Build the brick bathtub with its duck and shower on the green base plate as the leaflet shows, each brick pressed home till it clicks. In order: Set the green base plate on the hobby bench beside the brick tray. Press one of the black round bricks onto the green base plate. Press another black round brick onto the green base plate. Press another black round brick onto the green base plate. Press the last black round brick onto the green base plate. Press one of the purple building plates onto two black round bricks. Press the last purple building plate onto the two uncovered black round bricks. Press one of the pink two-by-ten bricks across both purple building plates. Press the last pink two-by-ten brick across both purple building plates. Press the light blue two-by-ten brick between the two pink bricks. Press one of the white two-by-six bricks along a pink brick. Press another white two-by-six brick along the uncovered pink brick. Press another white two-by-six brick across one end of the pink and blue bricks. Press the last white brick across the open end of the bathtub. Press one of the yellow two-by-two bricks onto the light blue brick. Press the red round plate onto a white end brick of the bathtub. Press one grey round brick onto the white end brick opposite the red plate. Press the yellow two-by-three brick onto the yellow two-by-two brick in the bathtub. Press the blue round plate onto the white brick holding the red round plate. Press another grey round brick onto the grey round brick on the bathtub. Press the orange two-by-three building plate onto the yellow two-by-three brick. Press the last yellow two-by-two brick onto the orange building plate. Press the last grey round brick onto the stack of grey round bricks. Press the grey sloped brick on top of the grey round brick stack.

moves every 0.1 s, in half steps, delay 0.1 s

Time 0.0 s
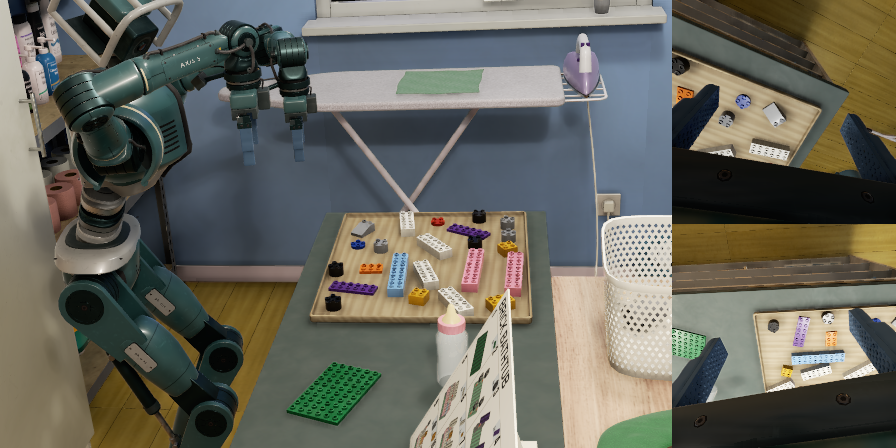C523 R449652704500600500496500600110e385611667 L467677773500600500497500600110e449634846

hold
E490500
E466500
E432499
E400498
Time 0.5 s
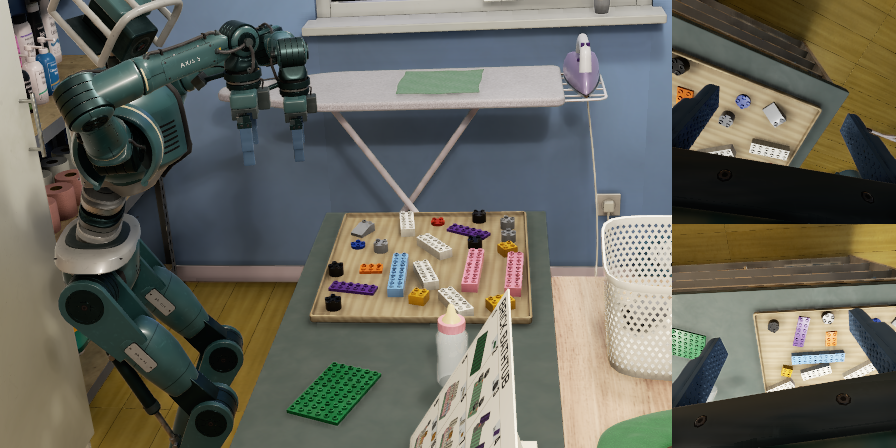C523 R449652704499600500496500600110e385611667 L467677773500600500497500600110e449634846

E379498
E375498
E389499
E419499
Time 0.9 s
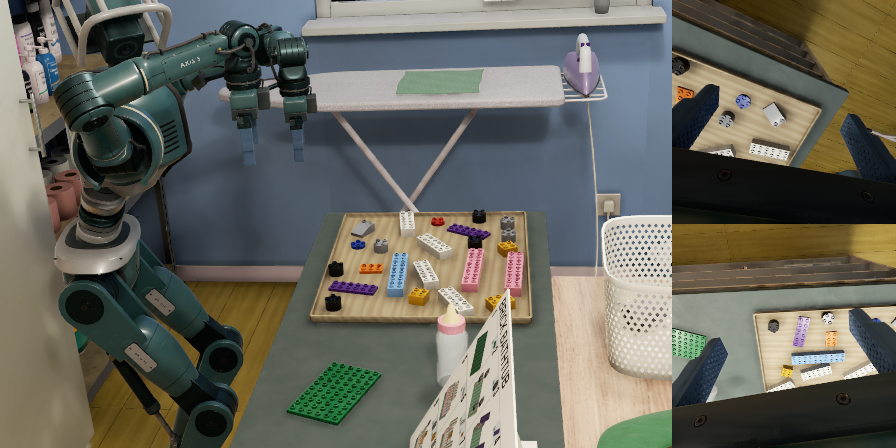C523 R449652704499600500496500600110e385611667 L467677773500600500497500600110e449634846

hold
hold
hold
hold
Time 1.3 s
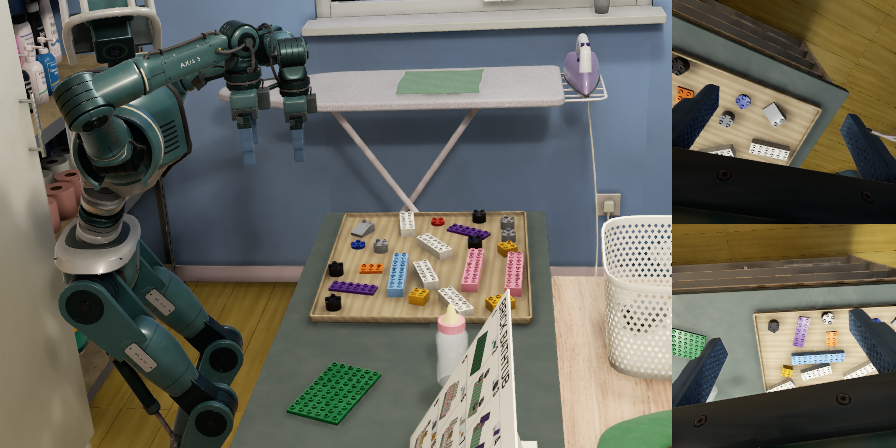C523 R449652704499600500496500600110e385611667 L467677773500600500497500600110e449634846

hold
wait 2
R518500519500492500500
R537500539500484500500
R557500558500478500500
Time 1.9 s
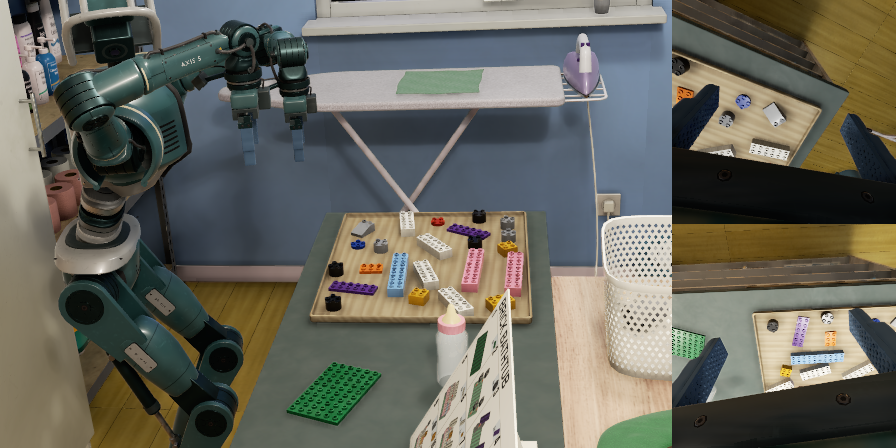C523 R450652705499600500494500600110e386610668 L467677773500600500497500600110e449634846

R565500567500474500500
R572500573501470498500e579472552
R573500575501470498500e590496542
R565502567501474498500e586514533
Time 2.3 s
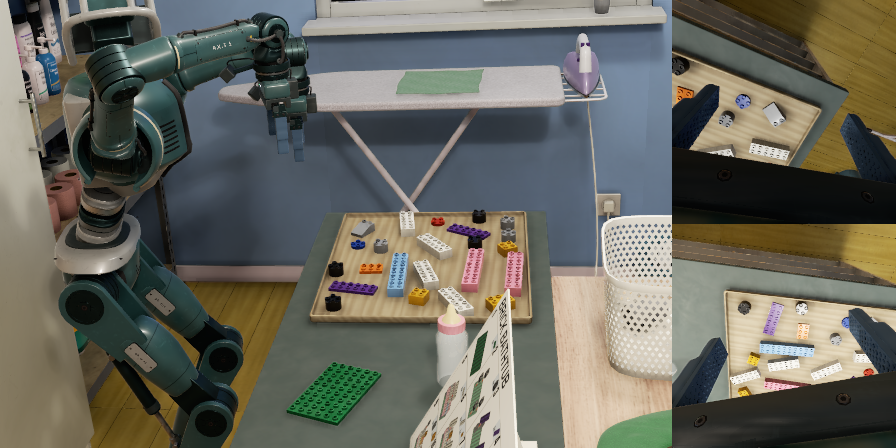C523 R463652719499600500476500597110e400602679 L467677773500600500497500600110e449634846

R550502553501480498500e568520524
R529500530501488498500e538514512
hold
hold
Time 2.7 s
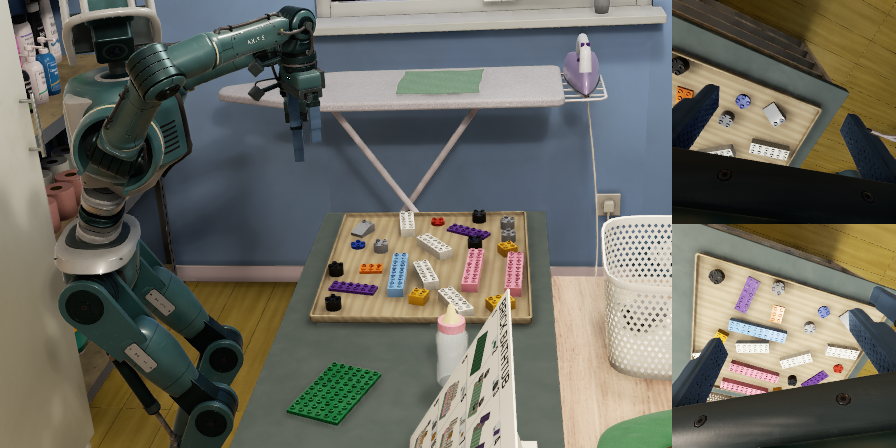C523 R474652730500600500462500592110e415605684 L467677773500600500497500600110e449634846

hold
hold
B501499496
B503497488
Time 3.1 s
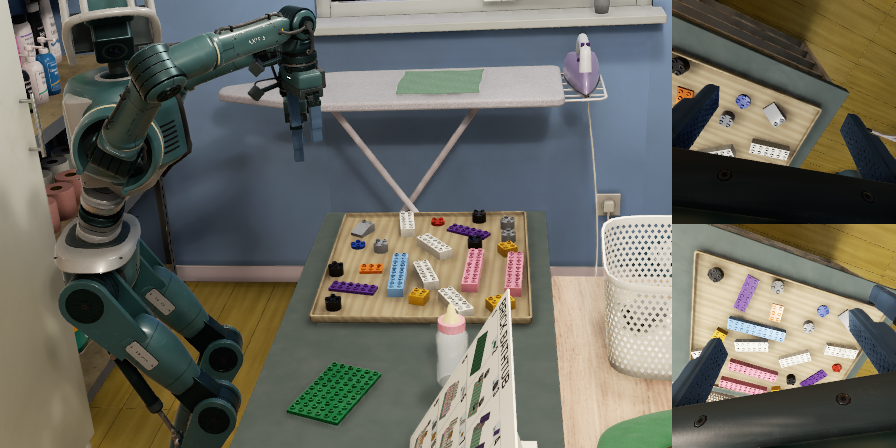C523 R474652730500600500461500592110e415605684 L467677773500600500497500600110e449634846

B506495479
B508494470
B510492462
B511490455
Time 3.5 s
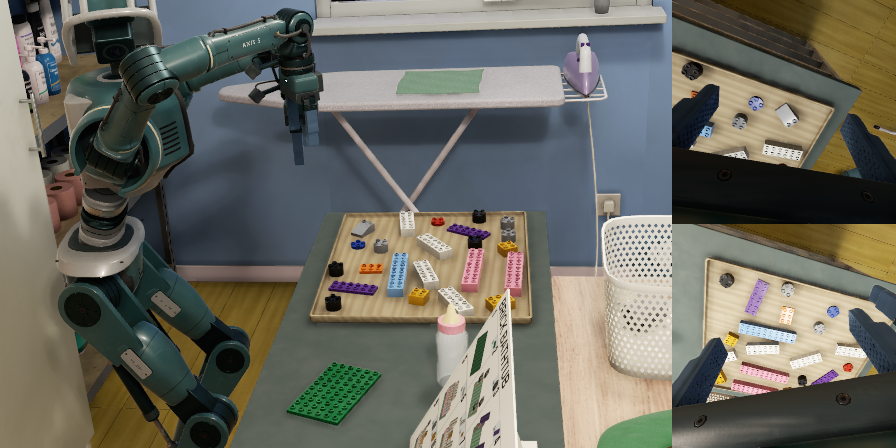C523 R472652722500600500467500594110e411605680 L468677766500600500502500600110e455634839

B513488448
B515486440
B517485434
B518484429
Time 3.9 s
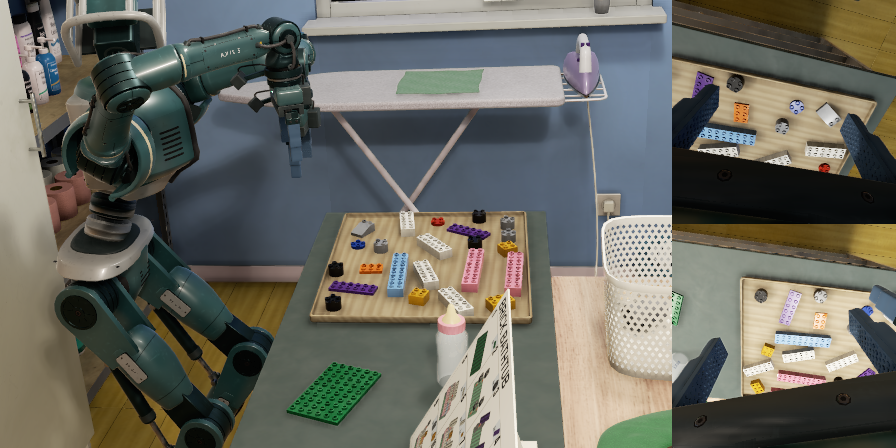C523 R467652702500600500481500598110e400605669 L469677746500600500517500598110e467634820

B518483425
B519482421
B520481418
B521480416
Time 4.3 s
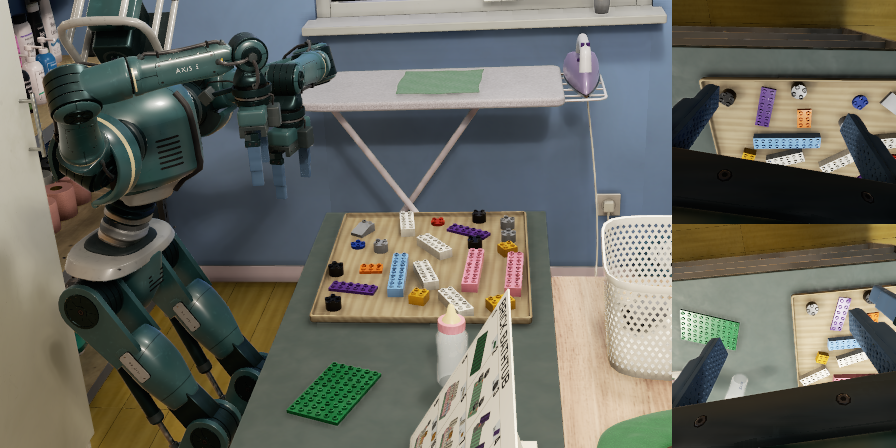C523 R453652675500600500503500600110e381605657 L465677717500600500538500592110e479634790

B521480415
B521480416
B520481417
B520481418
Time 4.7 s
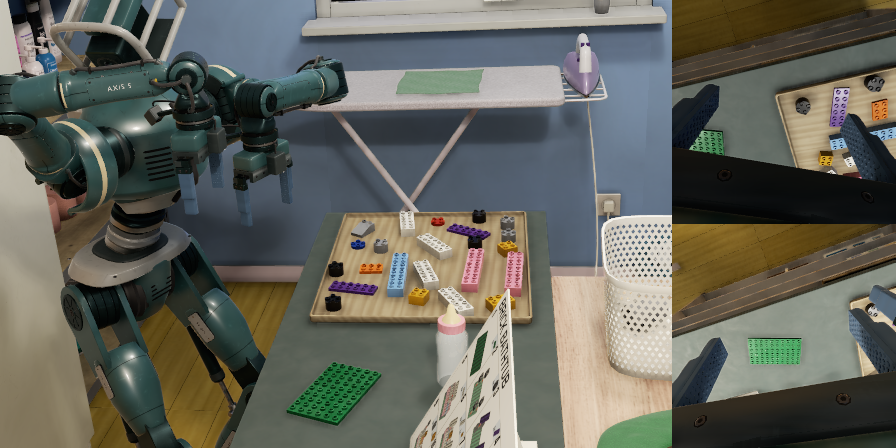C523 R431652647500600500528500596110e357605648 L453677685500600500560500580110e485634753

B519482420
B519483424
B518484428
B517485434
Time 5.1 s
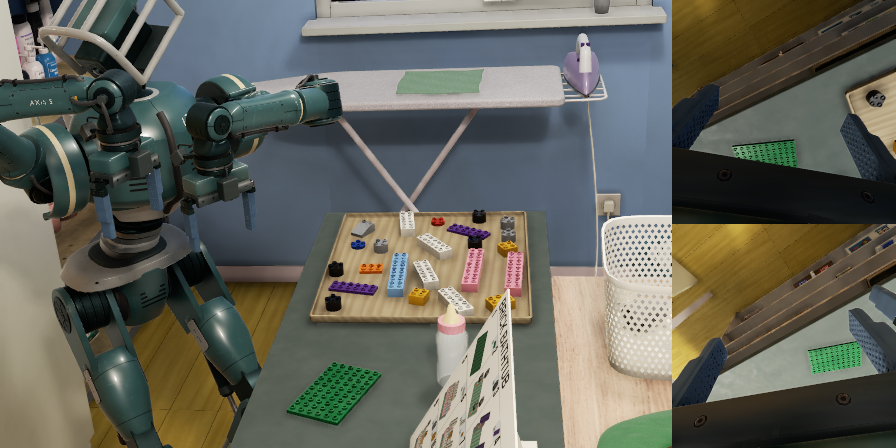C523 R405652628500600500549500587110e333605646 L435677660500600500577500564110e482634718

B515486440
B513487446
B511489453
B510492461
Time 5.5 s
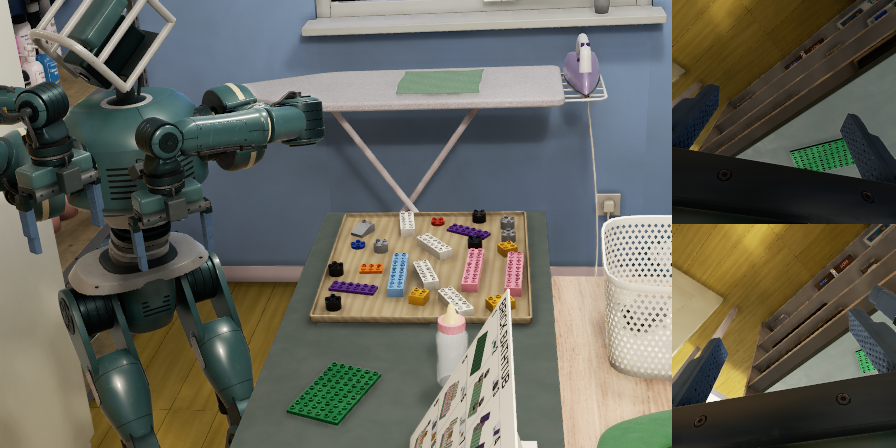C523 R382652617500600500564500577110e314605648 L417677643500600500587500549110e473634692

B508494469
B506495477
B504497486
hold
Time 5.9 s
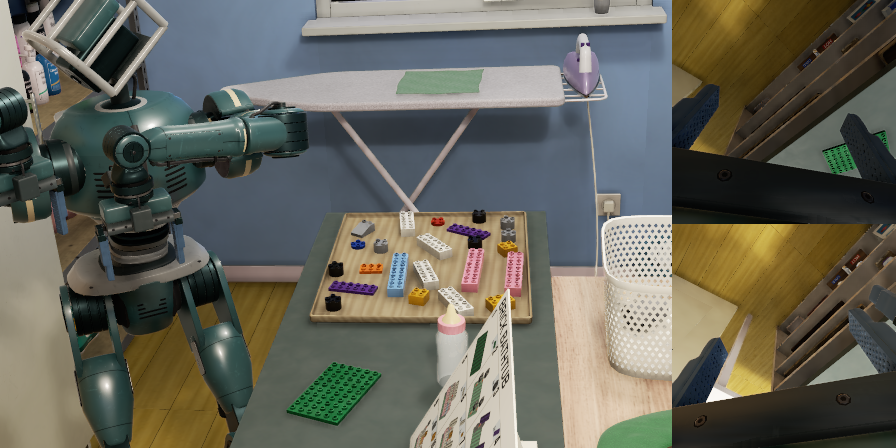C523 R369652613500600500571500570110e304605651 L406677636500600500592500540110e467634679

hold
hold
hold
hold
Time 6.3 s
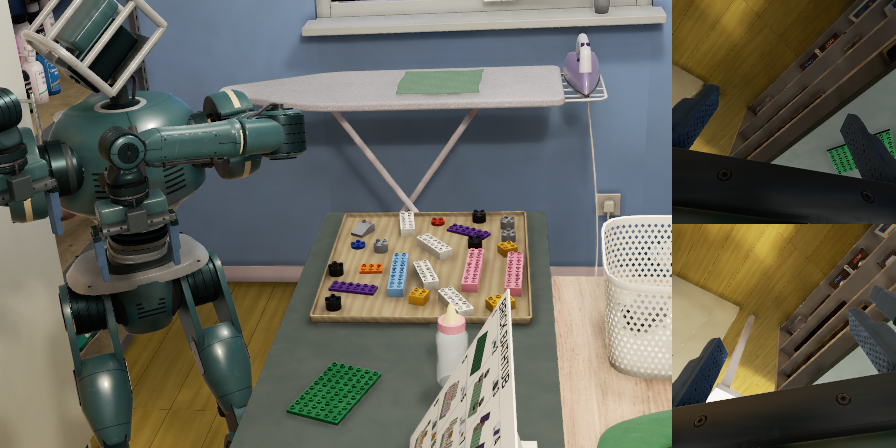C523 R368652613500600500572500569110e304605651 L405677635500600500592500539110e467634678

hold
hold
E506500
E521498
E545496
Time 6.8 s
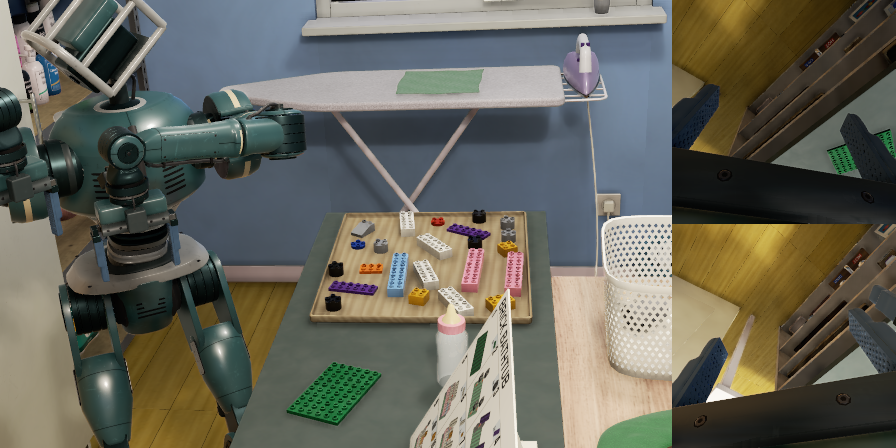C523 R368652613500600500572500569110e304605651 L405677635500600500592500539110e467634678

E572494
E599492
E624490
E645488
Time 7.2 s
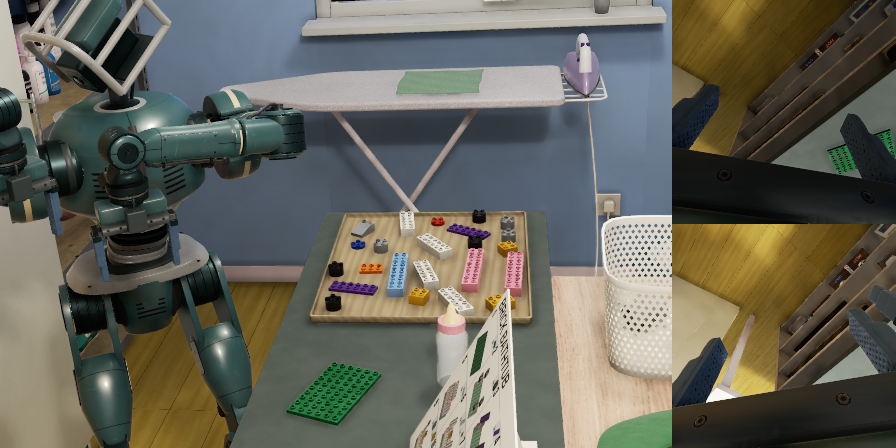C523 R367652613500600500572500569110e304605651 L405677635500600500592500539110e467634678

E661487
E672486
E678485
E679485
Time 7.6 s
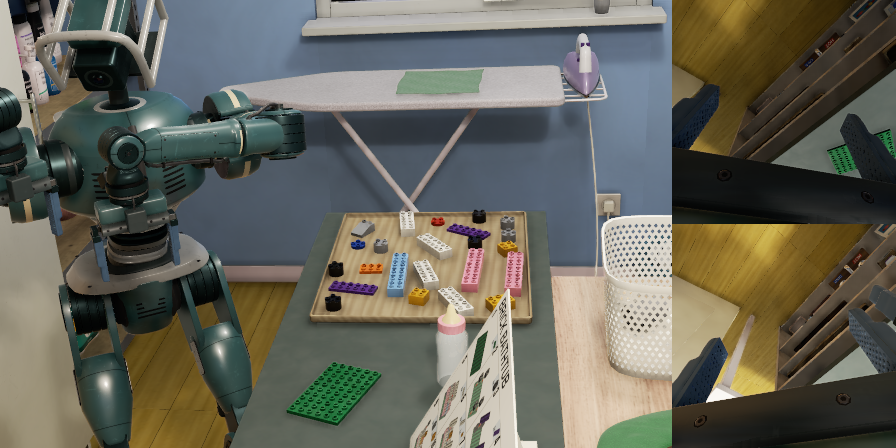C523 R368652613500600500572500569110e304605651 L405677635500600500592500539110e467634678

E674485
E664486
E649488
E629489
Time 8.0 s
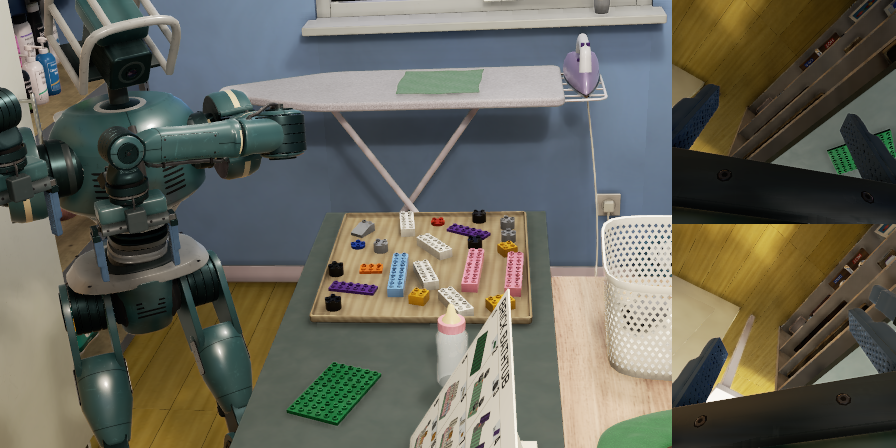C523 R368652613500600500572500569110e304605651 L405677635500600500592500539110e467634678

E605491
E578493
E549496
hold
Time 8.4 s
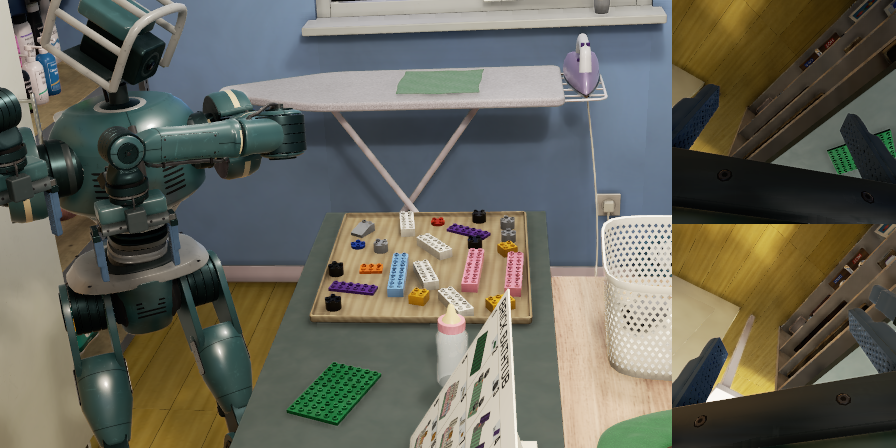C523 R367652613500600500572500569110e304605651 L405677635500600500592500539110e467634678

hold
hold
hold
hold
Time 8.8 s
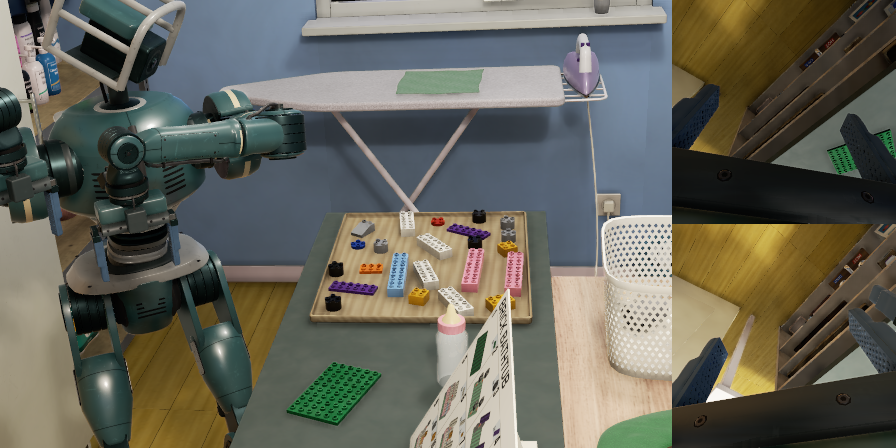C523 R367652613500600500572500569110e304605651 L405677635500600500592500539110e467634678

hold
L514506498500488500500
L529512494500476500500
L545520489500464500500
L555524488500456500500
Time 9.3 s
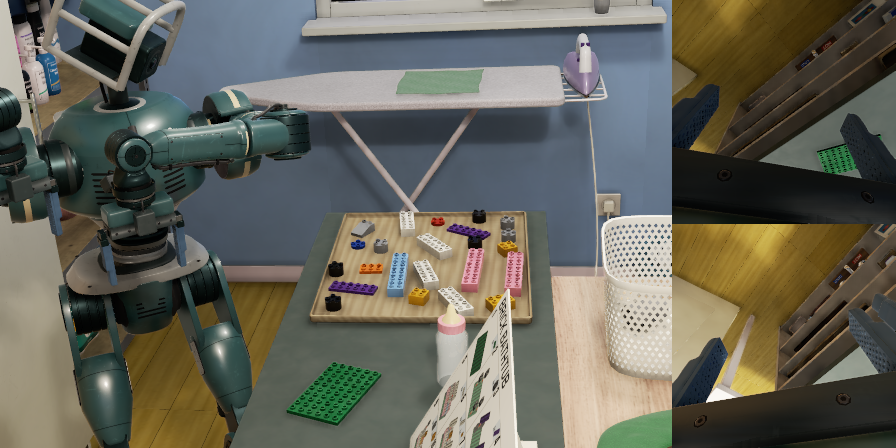C523 R367652613500600500572500569110e304605651 L409678634500600500587500549110e469635679

L563528486500448500500
L568528484500444500500
L571530486500440500500
L573530485500440500500
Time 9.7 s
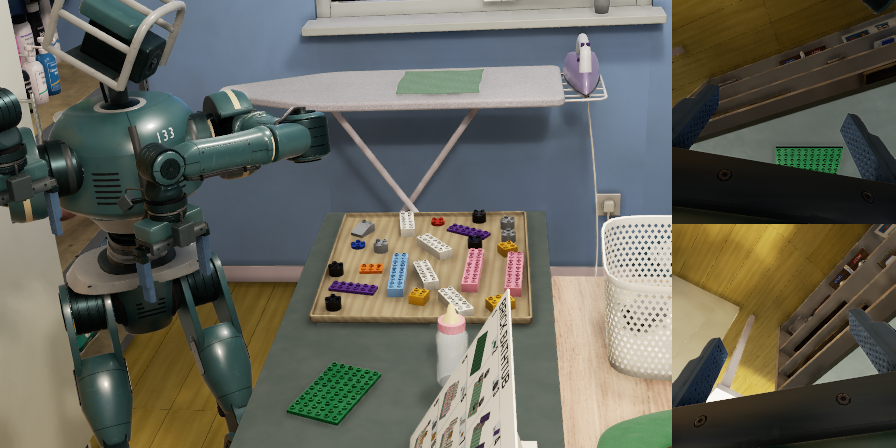C523 R368652613500600500572500569110e304605651 L423684631500600500562500579110e477637682

L573532485500440500500
L572530483500440500500
L570530484500440500500
L572530483502440499500
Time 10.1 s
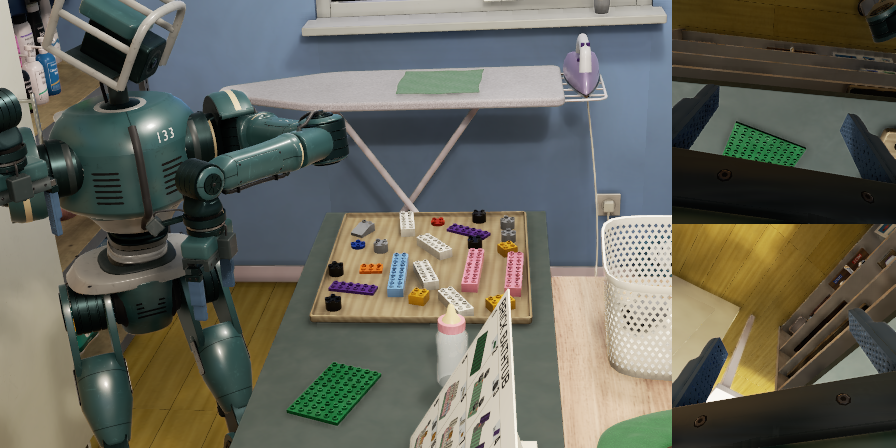C523 R368652613500600500572500569110e304605651 L438691628500600500522500598110e485641686

L573530485500442500500
L573532485499442498500
L573532485499440498500
L572530483500440500500
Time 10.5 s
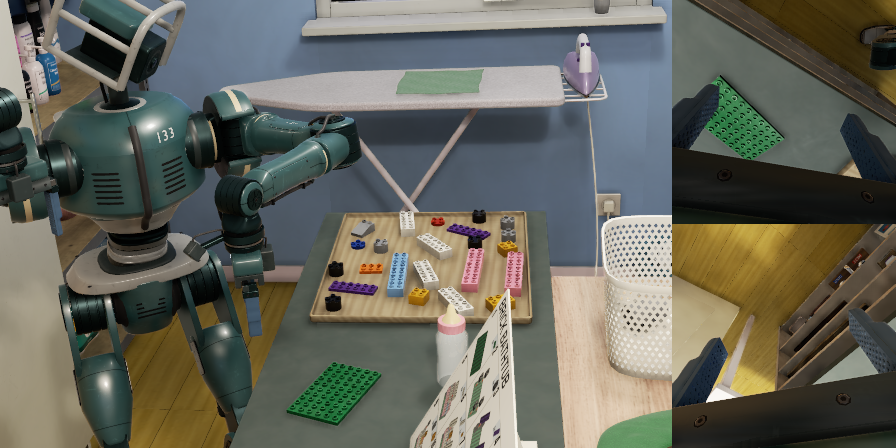C523 R368652613500600500572500569110e304605651 L453697624500600500479500598110e490644690

L570530484500440500500
L570530484500442500500
L571530486500442500500
L571530486500442500500
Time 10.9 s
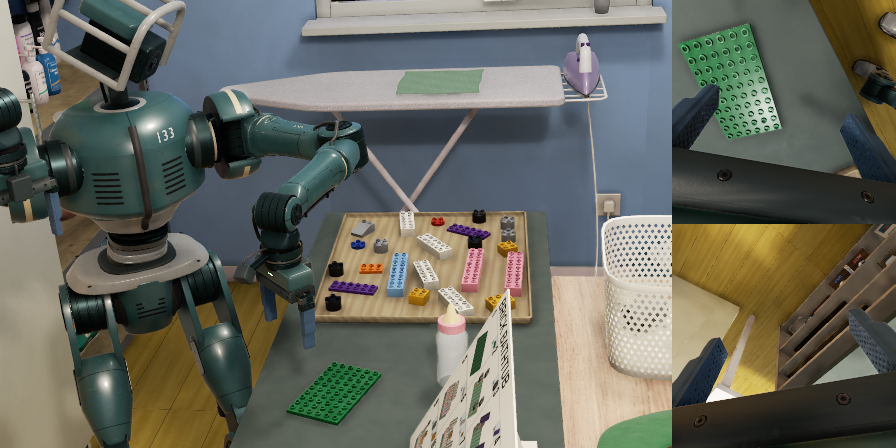C523 R368652613500600500572500569110e304605651 L468704621500600500439500579110e493647692

L565530486499448498500
L552528487499456498500
L537528491500468500500
L526528495500478500500
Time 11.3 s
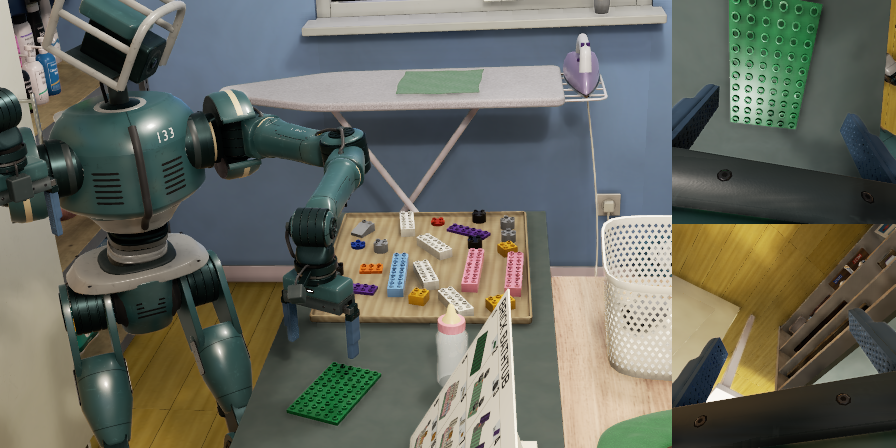C523 R368652613500600500572500569110e304605651 L481710618500600500415500552110e494651693

L513518496
hold
hold
hold
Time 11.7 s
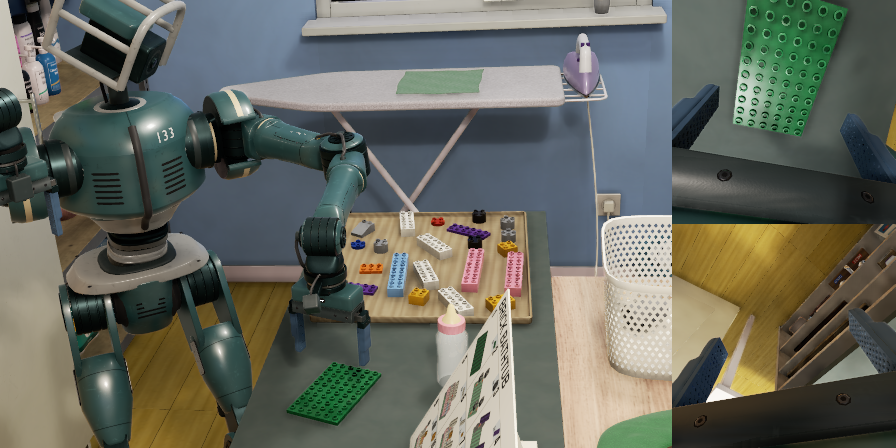C523 R367652613500600500572500569110e304605651 L483713617500600500412500547110e494653692

L501522496499500498500
L501546489
L500558485499502498500
L501554487
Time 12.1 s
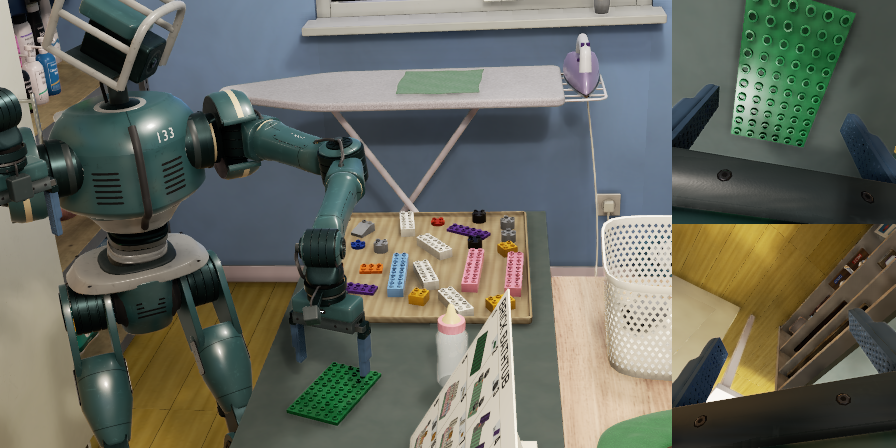C523 R368652613500600500572500569110e304605651 L483719616501600500412501547110e493655691

L500550492
L501546498499500498500e492516494
L499528498
hold
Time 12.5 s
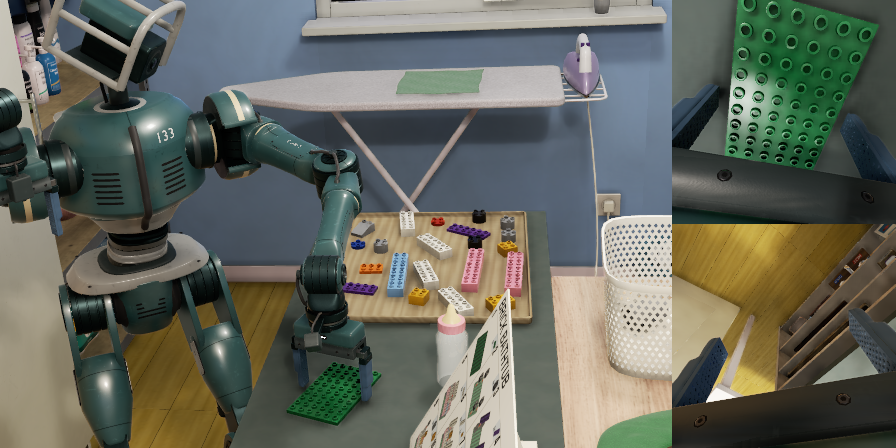C523 R368652613500600500572500569110e304605651 L484729615502600500412502548110e490660689

L500500500
L501500502500500500478
hold
L500500500
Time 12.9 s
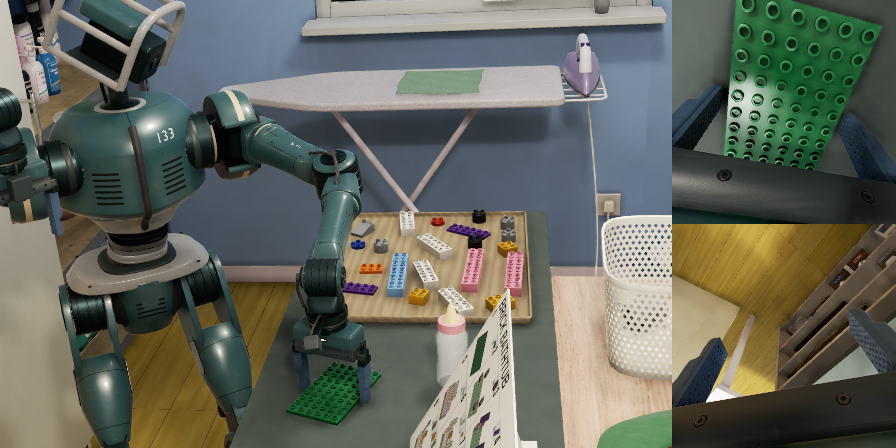C523 R368652613500600500572500569110e304605651 L483730615502600500412502547101e490660689

hold
hold
hold
L498482501500506500500
L495466504500514500490
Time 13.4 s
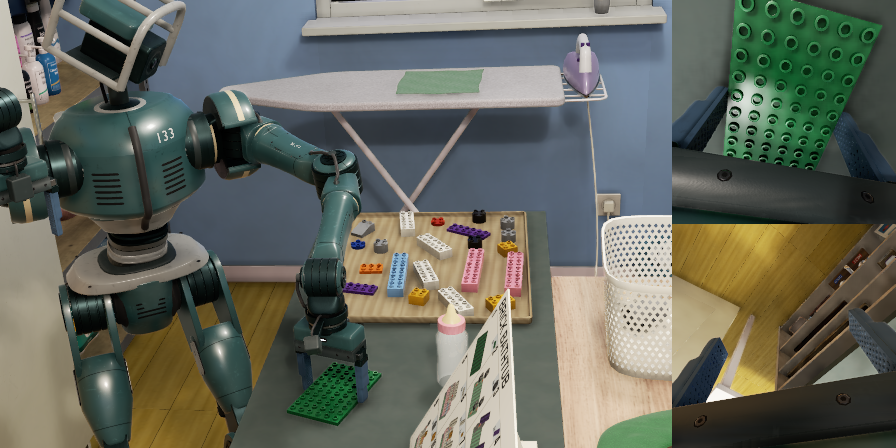C523 R368652613500600500572500569110e304605651 L483730615502600500412502547095e490660689

L491464507498524501500
L486472510501536502500
L483478513501546502500
L482480516501550502500
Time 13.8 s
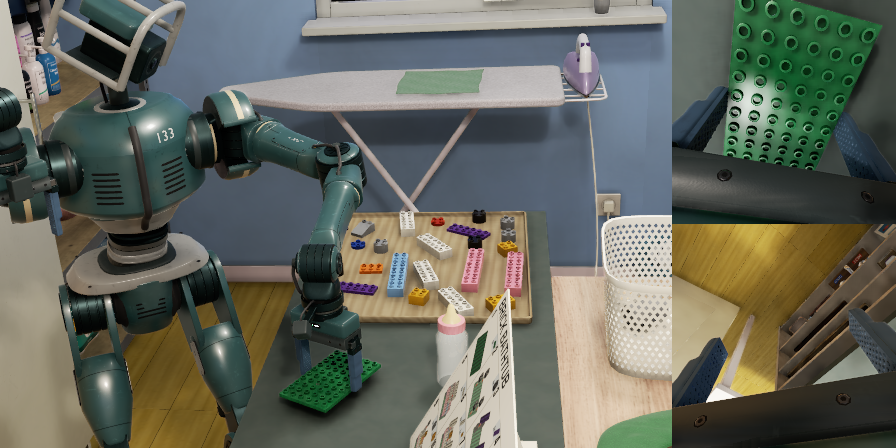C523 R368652613500600500572500569110e304605651 L482723616502600499421502562094e492657690

L484482515500548500500
L483484513500546500500
L484488511500540500500
L488490510502532501500
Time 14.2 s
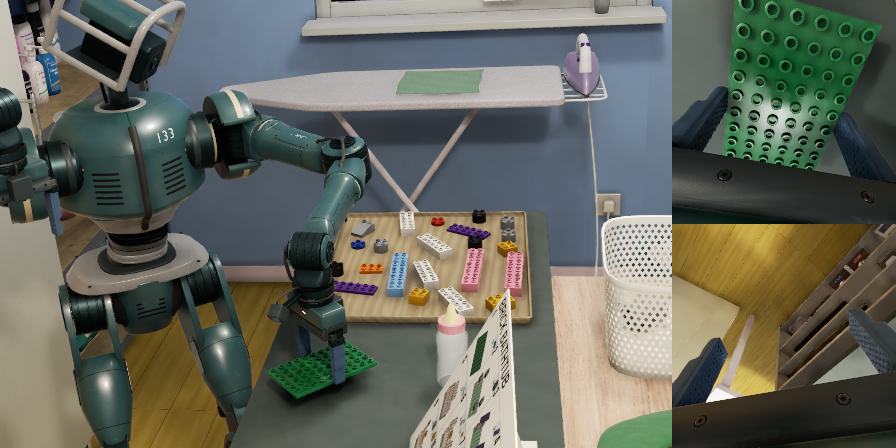C523 R368652613500600500572500569110e304605651 L478720619501600499448502585094e495655693

L493494506502518501500
L497498503500506500500
L500500500
L502498499500500500500
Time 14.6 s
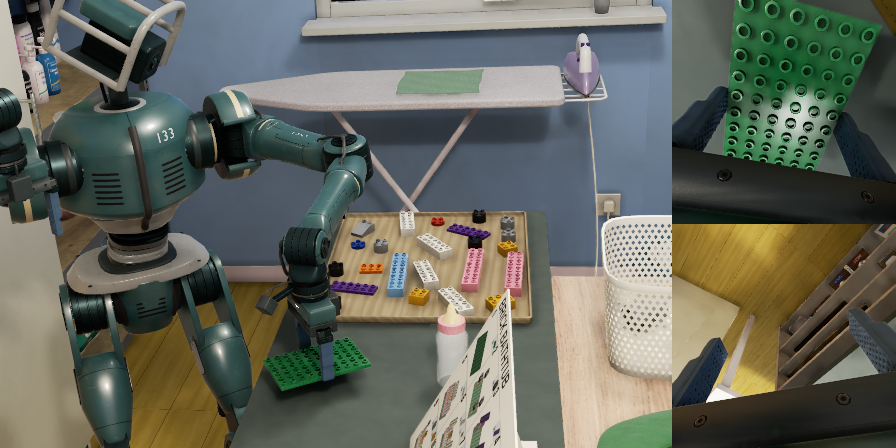C523 R368652613500600500572500569110e304605651 L476718620500600499462501592094e495654694

hold
hold
B499501501
B493505510
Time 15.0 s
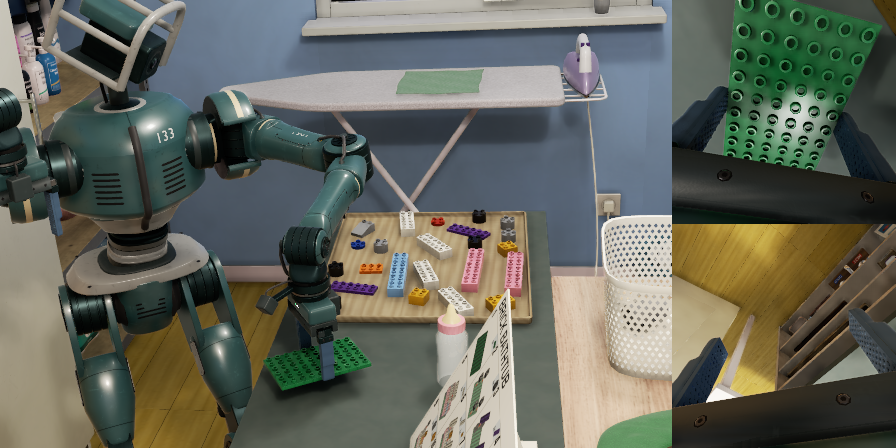C523 R368652613500600500572500569110e304605651 L476718620500600499462501592094e495654694

B483513525
B473520539
B468523545
B471521542
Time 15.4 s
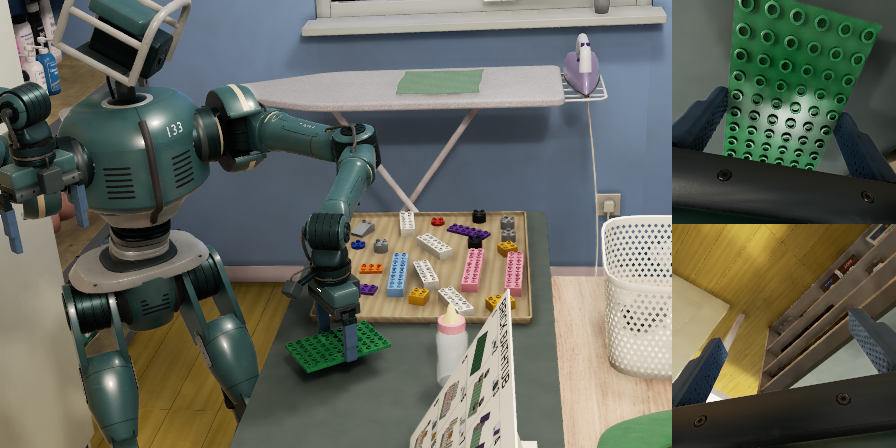C523 R380652622500600500566500575110e311605654 L488718638501600500454501589094e499654708

B480514529
hold
hold
L498502496
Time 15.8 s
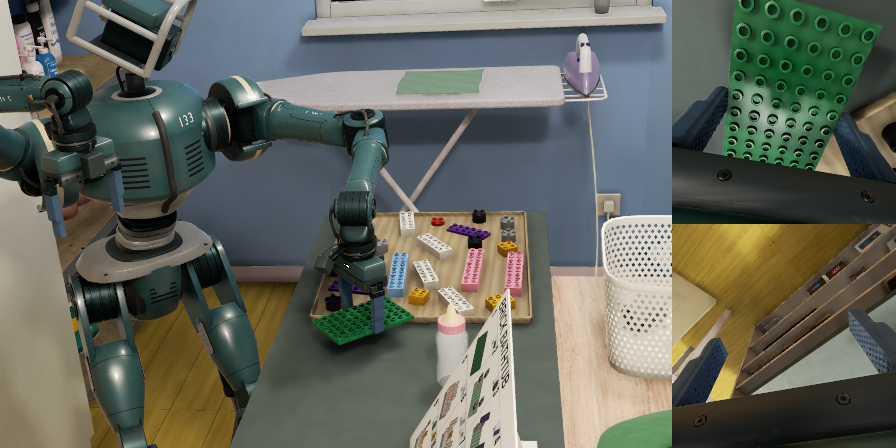C523 R390651631500600500561500579110e321605659 L496718654500600499448501585094e504654730

hold
hold
hold
hold
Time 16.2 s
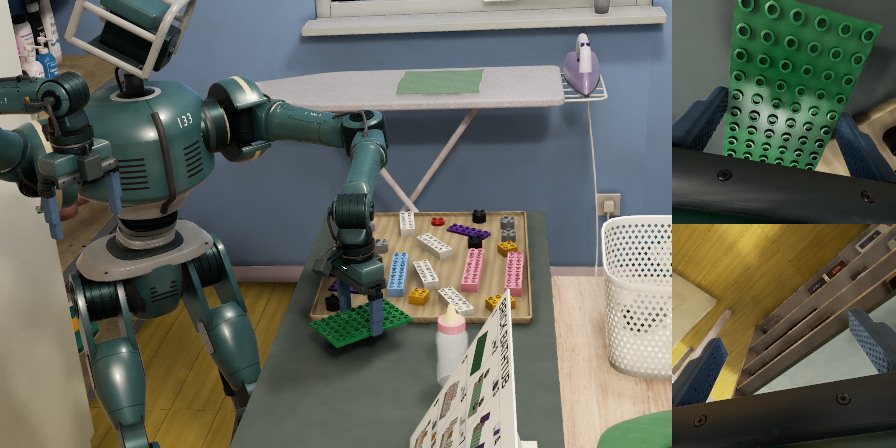C523 R389652630500600500561500579110e320605658 L496718653501600499448501586094e503654728

L496502503500512500500
L491506507500524500500
L487510510500534500500
L483512510500540500500
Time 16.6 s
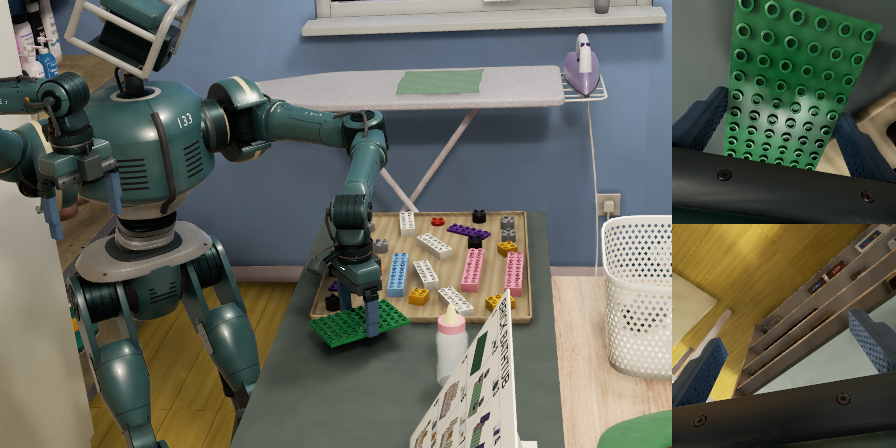C523 R389652630500600500561500579110e320605658 L494719654501600499458501591094e504655729

L481516511500548500500
L480516513500554502500
L481516513502550502500
L483516512502542500500
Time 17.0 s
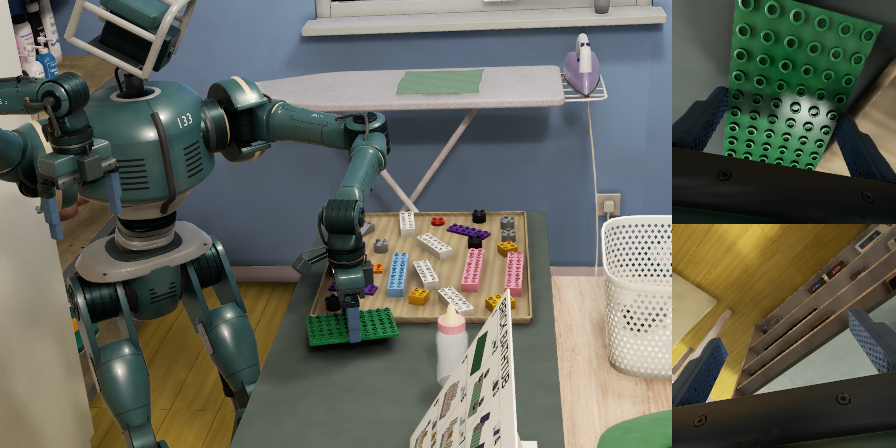C523 R389652630500600500561500579110e320605658 L491722657500600500493500600094e505656731

L487522508500530500500
L493526505500520500500
L497526504500510500500
L498520500
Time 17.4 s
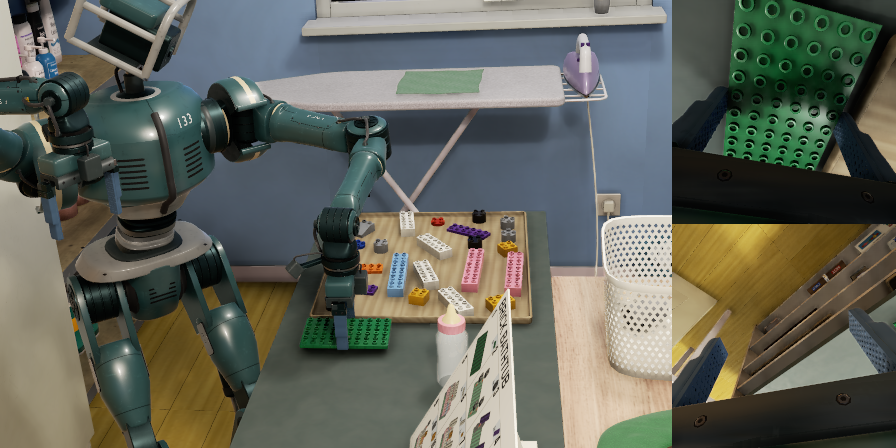C523 R389652630500600500561500579110e320605658 L488727658500600500513500599094e505658731

L500514500500500500500
L500512500
hold
hold
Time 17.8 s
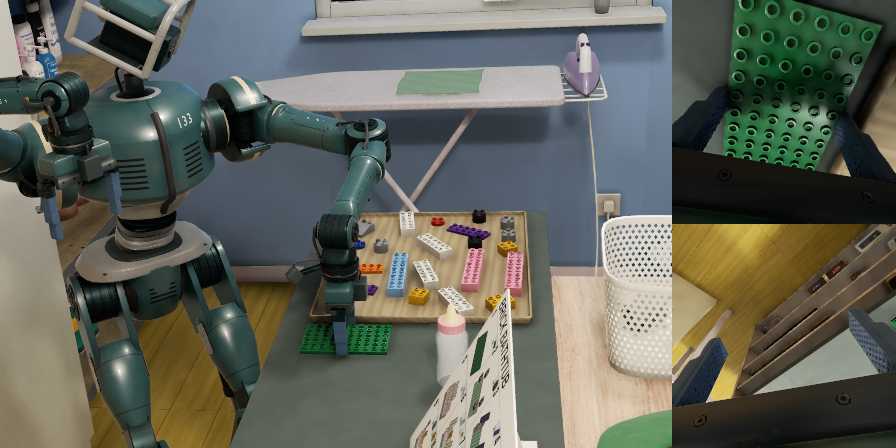C523 R389652630500600500561500579110e320605658 L488730658501600499514501599094e505660731

hold
L500502500
L500500500500500500510
L500500500500500500508
L500500498
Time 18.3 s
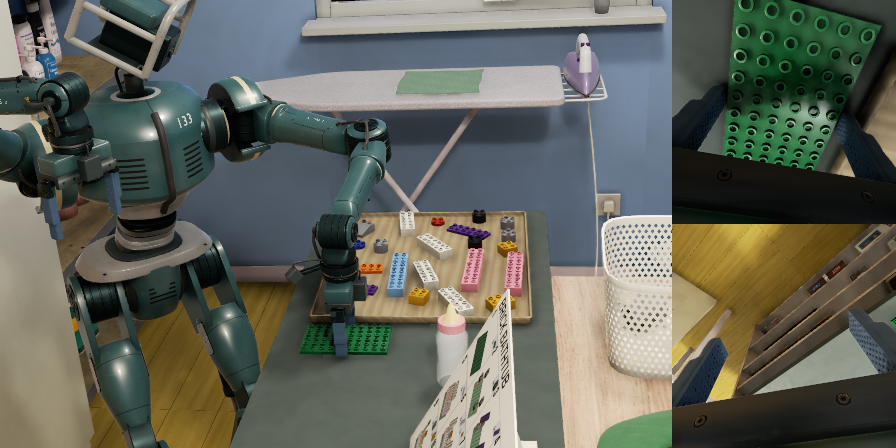C523 R389652630500600500561500579110e320605658 L488730658501600499514501599104e505660731

hold
L500496500
L500476502
L505452505
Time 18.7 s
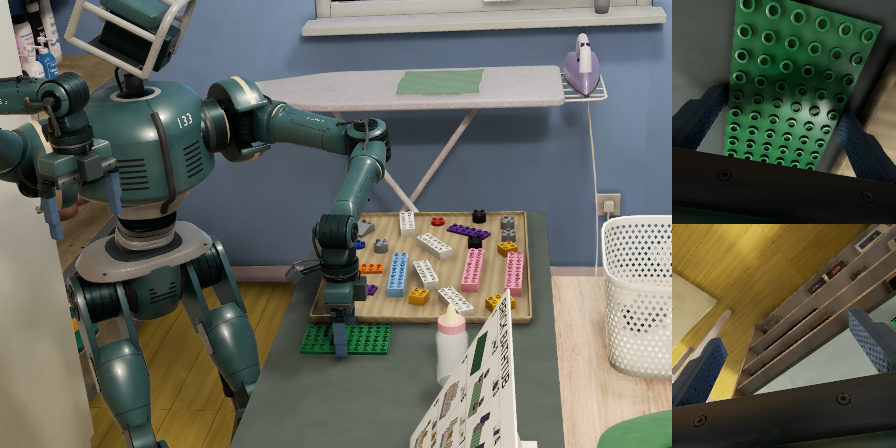C523 R389652630500600500561500579110e320605658 L488729658501600499514501599102e505660731

L517442522
L532446546500500500460
L554464572500498500460
L566482590500498502460
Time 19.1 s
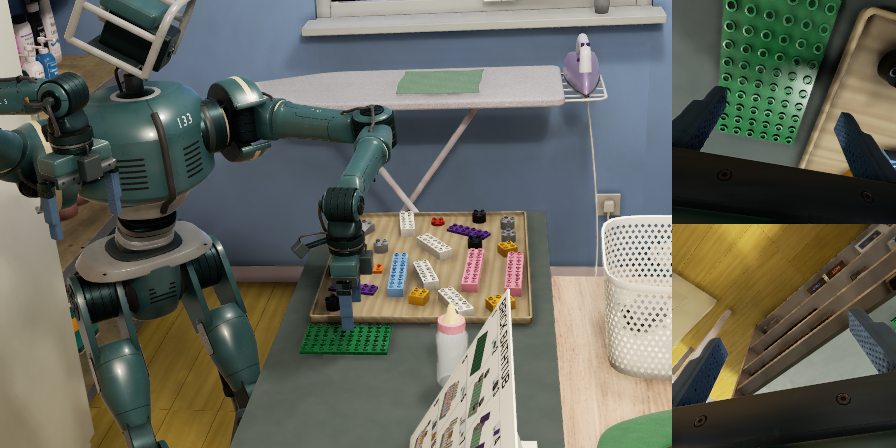C523 R389652630500600500561500579110e320605658 L493718665501600499514501599093e508655737

L573494597500498502461e535488600
L571496597e528488601
L571494597e520496604
L572494599
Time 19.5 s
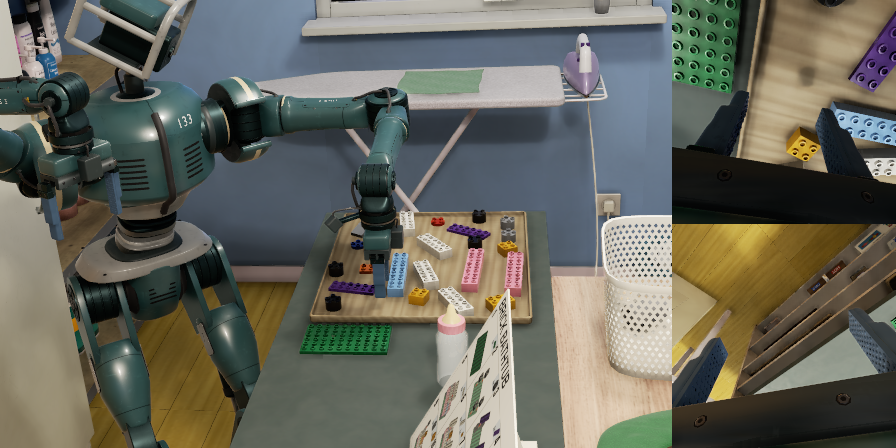C523 R389652630500600500561500579110e320605658 L508716685500600499513501599057e516652758

L574494599502498500500
L574494599
L571496597
L571496597
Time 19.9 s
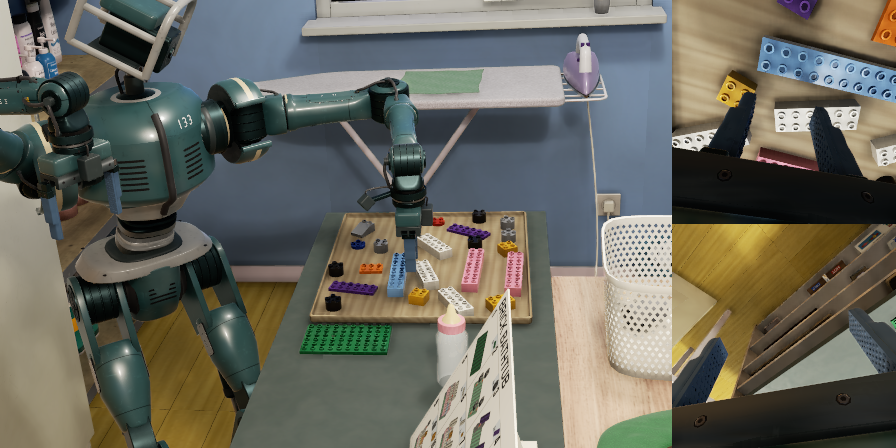C523 R389652630500600500561500579110e320605659 L524715706501600499512501599050e518653779

L573494597502498502500
L574494599
L571496597
L571496595
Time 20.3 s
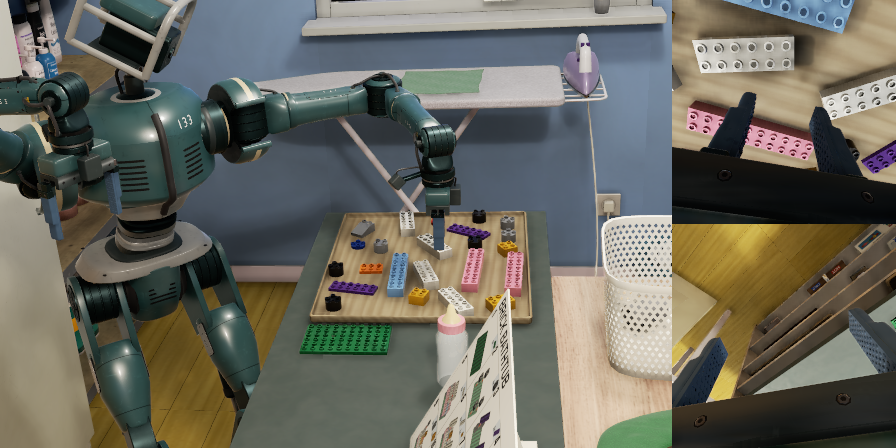C523 R389652630500600500561500579110e320605659 L540714726500600500511500599050e514655796

L566496586500498500500
L554500574
L539510553
L529516536
